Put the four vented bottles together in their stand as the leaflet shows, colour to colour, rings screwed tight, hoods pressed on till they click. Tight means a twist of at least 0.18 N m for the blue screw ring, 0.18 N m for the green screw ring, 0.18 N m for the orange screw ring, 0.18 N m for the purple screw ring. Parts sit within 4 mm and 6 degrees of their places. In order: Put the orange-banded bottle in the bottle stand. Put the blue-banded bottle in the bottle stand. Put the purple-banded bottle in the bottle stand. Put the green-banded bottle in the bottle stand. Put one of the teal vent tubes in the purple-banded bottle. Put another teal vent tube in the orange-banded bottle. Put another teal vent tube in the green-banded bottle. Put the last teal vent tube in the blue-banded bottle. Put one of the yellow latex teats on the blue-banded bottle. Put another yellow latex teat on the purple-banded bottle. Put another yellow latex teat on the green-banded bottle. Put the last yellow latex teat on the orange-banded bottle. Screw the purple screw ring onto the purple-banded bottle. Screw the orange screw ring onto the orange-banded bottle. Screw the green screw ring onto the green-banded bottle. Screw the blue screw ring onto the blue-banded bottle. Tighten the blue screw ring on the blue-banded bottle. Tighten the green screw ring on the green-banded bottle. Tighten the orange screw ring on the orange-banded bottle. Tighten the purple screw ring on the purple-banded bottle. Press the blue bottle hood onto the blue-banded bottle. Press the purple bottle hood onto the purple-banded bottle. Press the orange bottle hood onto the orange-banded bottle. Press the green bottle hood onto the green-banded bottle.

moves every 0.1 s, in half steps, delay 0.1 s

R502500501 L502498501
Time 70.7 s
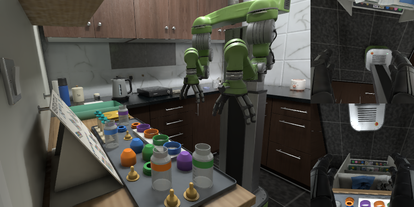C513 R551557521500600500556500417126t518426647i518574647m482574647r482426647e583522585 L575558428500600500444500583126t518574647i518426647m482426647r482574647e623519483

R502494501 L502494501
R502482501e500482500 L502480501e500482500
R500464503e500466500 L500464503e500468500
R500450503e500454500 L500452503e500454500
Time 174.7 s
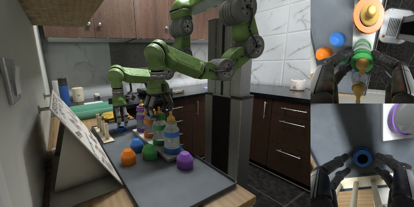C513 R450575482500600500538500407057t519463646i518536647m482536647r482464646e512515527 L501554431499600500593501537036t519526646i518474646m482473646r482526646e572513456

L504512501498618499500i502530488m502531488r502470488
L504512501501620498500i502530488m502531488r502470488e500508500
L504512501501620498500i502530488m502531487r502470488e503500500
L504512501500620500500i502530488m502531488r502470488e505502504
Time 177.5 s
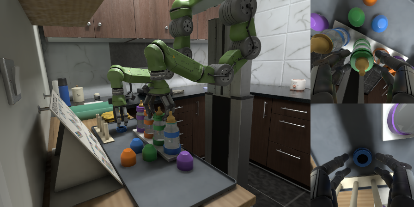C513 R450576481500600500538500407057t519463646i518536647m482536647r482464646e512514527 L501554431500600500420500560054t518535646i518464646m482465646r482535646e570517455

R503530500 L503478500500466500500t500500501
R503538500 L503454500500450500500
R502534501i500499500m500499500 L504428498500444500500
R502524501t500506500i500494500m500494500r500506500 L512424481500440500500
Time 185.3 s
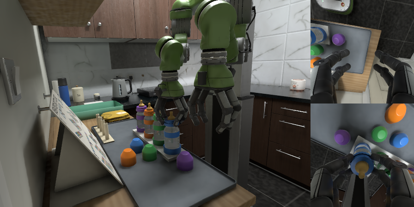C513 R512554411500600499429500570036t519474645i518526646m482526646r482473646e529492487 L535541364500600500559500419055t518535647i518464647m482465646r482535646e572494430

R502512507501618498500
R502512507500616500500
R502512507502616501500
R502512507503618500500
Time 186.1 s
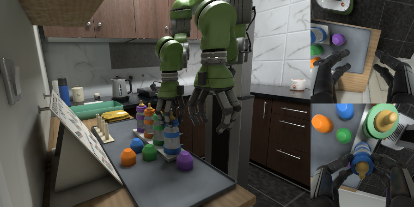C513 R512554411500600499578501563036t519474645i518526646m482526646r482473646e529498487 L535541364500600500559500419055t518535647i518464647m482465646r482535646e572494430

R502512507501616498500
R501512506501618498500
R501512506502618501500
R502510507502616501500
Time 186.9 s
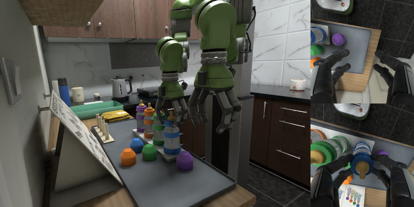C513 R512554411500600500545500410036t519474645i518526646m482526646r482473646e528502486 L535541364500600500559500419055t518535647i518464647m482465646r482535646e572494430

R502510507500618500500
R502512507500618500500
R502512507500616500500
R502510507500616500500
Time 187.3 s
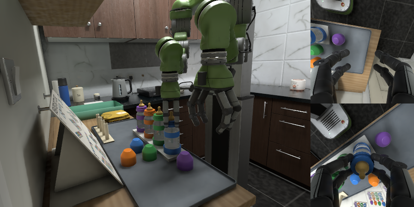C513 R512555411500600500473500404036t519474645i518526646m482526646r482473645e528504486 L535541364500600500559500419055t518535647i518464647m482465646r482535646e572494430

R502510507500606500500t500514496i500478493m500479494r500522493
R502504507500566500500t500504499i500493499m500494499r500507499
R502498507500526500500t500499500i500501500m500501500r500499500
Rt500499500i500501500m500501500r500499500
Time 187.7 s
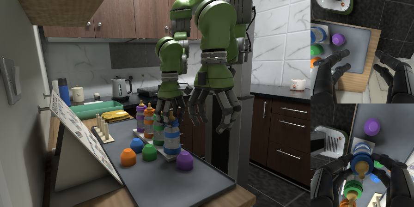C513 R512554411500600500430500429039t519473646i518528646m482528646r482472646e528505486 L535541364500600500559500419055t518535647i518464647m482465646r482535646e572494430

R502498504500500500500t500498500i500501500m500501500r500499500
Rt500498500i500501500m500501500r500498500
Rt500494500i500506500m500506500r500494500
Rt499493500i500507500m500508500r500493500
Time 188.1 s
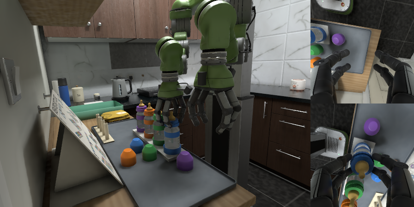C513 R512554411500600500430500429045t519470646i518530646m482530646r482469646e528505486 L535541364500600500559500419055t518535647i518464647m482465646r482535646e572494430

Rt499495500m500506500r500495500
R499500504t499498501i500502501
R498500506r500500501
Rt500500501
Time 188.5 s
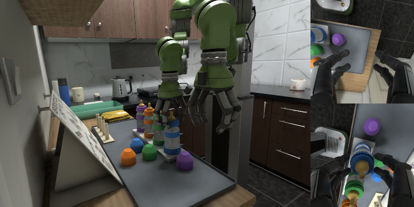C513 R512555412500600500430500429055t518465646i518536647m482536646r482464646e528505486 L535541364500600500559500419055t518535647i518464647m482465646r482535646e572494430

hold
hold
R502482504500478500500t500497500i500503500m500503501r500497500 L496490515500478500500t500501500
R502462504500458500500t500495500i500505500m500505501r500495500 L489482527500452500500e499494512
R499438507500446500500e500480497 L481484544500422500500e498502522
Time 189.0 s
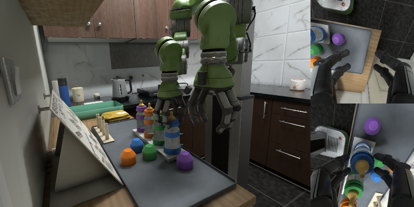C513 R512552412500600500437500422057t518463647i518536647m482537647r482464647e528504486 L534540365500600500567500426055t518536647i518464647m482465646r482535646e572493432

R496424518500446500500e498486493 L477492556500400500500e499512527
R490438545500456500500e495496494 L475498562500388500500e501516528
R481460574500466500500 L473498560500386500500
R470484606500466500500 L473498560502386501500
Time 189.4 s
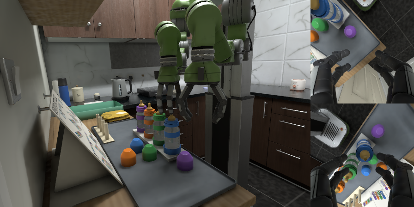C513 R510540417500600500467500405064t518460647i518540647m482540647r482460647e527504490 L529538376500600499599500488056t518536647i518464647m482465646r482535646e573495439

R466496628503462500500 L475500562502386501500
R465498640503460500500 L475496562502386501500e496536518
R463500641503458500500 L475498562502386501500
R461502637504458501500 L474500556500388500500e496524518
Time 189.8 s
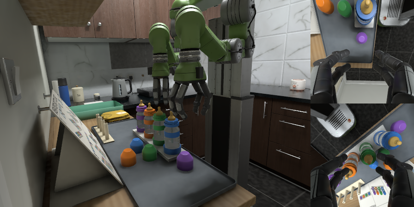C513 R503538443500600498495498400064t518460647i518540647m482540647r482460647e528505514 L523538388500600499576501565056t518536647i518464647m482465646r482535646e574497444

R463500636504458501500e509492557 L474498556503388500500e498512519
R463500636504458501500 L473500557502386501500
R463504639503458500500e533484597 L474500559500386500500e501508518
R466520631503460500500e536498584 L475500562500386500500e499514517
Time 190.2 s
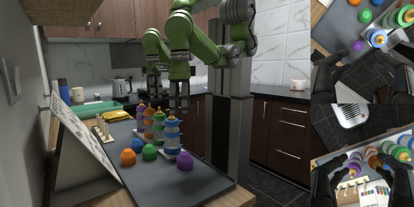C513 R495538471500600499525499403064t518460647i518540647m482540647r482460647e534503536 L518539400500600500504500600056t518536647i518464647m482465646r482535646e574499449

R470534616503466502500e537512567 L476496557500390500500e501506516
R478550587499474512500e521512534 L480498545502408501500e502492514
R487558556492484524500e523510528 L485500532502434501500e503490510
R496556528481494544500 L494500518502464501500
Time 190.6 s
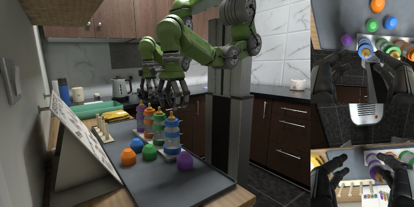C513 R488546492496600497547499412064t518460647i518540647m482540647r482460647e542507549 L513538410500600500438500578056t518536647i518464647m482465646r482535646e574498451

R505550514470498558500
R508544506466500563500
R505546504465502564500
R502548501463502567500
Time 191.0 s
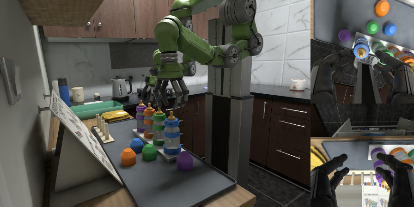C513 R487557494454585476548502412064t518460647i518540647m482540647r482460647e557517572 L512538412500600500430500571056t518536647i518464647m482465646r482535646e574498452

R504550498461500569500
R510550487461498566500
R517552472462496564500
R530540442468496554500
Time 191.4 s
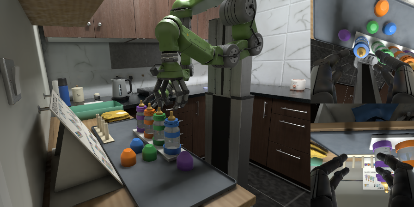C513 R487565492425553461547501412064t518460647i518540647m482540647r482460647e549519590 L512538412500600500430500572056t518536647i518464647m482465646r482535646e574498452

R544526415476496537500
R554512395487498520500
R559504389
R560500387
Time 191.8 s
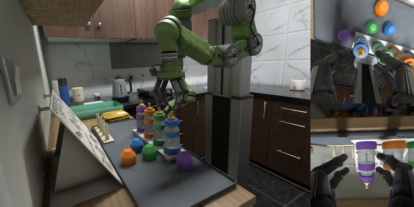C513 R496570474416527453548500412064t518460647i518540647m482540647r482460647e538529572 L512538412500600500430500572056t518536647i518464647m482465646r482535646e574498452

R560500387
R559498389
R559498389
R558498390
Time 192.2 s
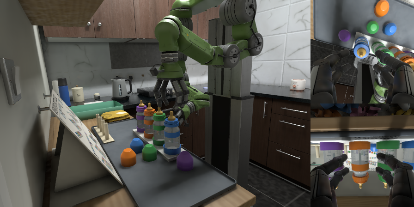C513 R508570450415527454548500412064t518460647i518540647m482540647r482460647e542532547 L512538412500600500430500572056t518536647i518464647m482465646r482535646e574498452

R558498390
R556498396
R551498405
R539498431
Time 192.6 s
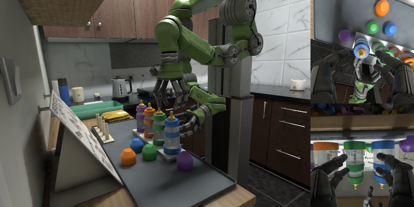C513 R520570427415527454548500412064t518460647i518540647m482540647r482460647e551529523 L512538412500600500430500572056t518536647i518464647m482465646r482535646e574498452

R525498458
R511500483
hold
Re499512502
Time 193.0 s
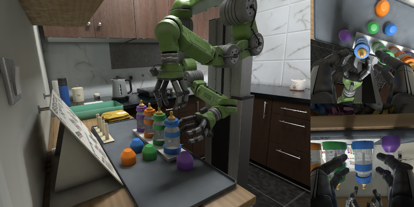C513 R524570419416528454548500412064t518460647i518540647m482540647r482460647e553527516 L512538411500600500430500572056t518536647i518464647m482465646r482535646e574498452

Re499512502
R502498501
Re500510500
hold
